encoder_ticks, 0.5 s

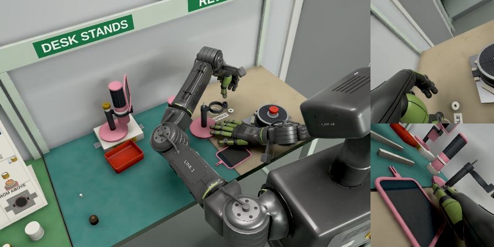R joints 53 32 -75 127 15 -68 51, 422 19 764, 31 16 -94, 72 60 34, 30, tips 56 104 75, 27 144 97, 4 155 100, -17 145 98, -40 122 85. L joints 83 14 -61 72 77 -76 -3, 570 -28 905, -1 -1 -100, -54 84 0, 35, tips 15 -22 125, 24 -72 125, 6 -72 126, -10 -41 66, -21 -39 59. Torso joints 261. Base. Camera -218 433 1647, 67 -24 -71, -38 -92 -4
2647,2414,1196,3497,2221,1276,2630,30,56,104,75,27,144,97,4,155,100,-17,145,98,-40,122,85,2992,2203,1349,2869,2923,1183,2013,35,15,-22,125,24,-72,125,6,-72,126,-10,-41,66,-21,-39,59,261,0,0,2048

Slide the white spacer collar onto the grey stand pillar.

2665,2400,1186,3470,2291,1242,2611,16,56,104,75,26,132,108,9,124,124,-17,145,98,-39,122,86,2939,2173,1345,2785,3041,1183,1685,35,15,-22,125,24,-73,125,6,-72,126,-10,-41,66,-21,-39,59,257,0,0,2048
